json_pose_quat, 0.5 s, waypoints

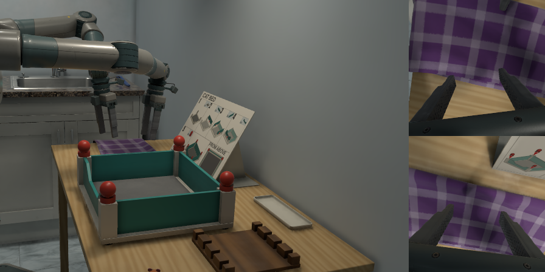R 667 32 89, -16 -4 -99, 8 -100 3, 90. L 519 100 87, 15 0 -99, 34 -94 5, 85. Base. Camera 162 -1752 565, 38 89 -25, 93 -38 5
{"right": {"position": [0.667, 0.032, 0.089], "rotation": [0.018, 0.996, 0.037, -0.080], "gripper": 0.090}, "left": {"position": [0.519, 0.100, 0.087], "rotation": [0.013, 0.982, 0.176, 0.073], "gripper": 0.085}, "base": [0.000, 0.000, 0.000]}

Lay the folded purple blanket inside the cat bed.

{"right": {"position": [0.677, 0.045, 0.090], "rotation": [-0.001, 0.998, -0.001, -0.070]}, "left": {"position": [0.522, 0.045, 0.090], "rotation": [0.001, 0.998, 0.001, 0.069], "gripper": 0.090}}
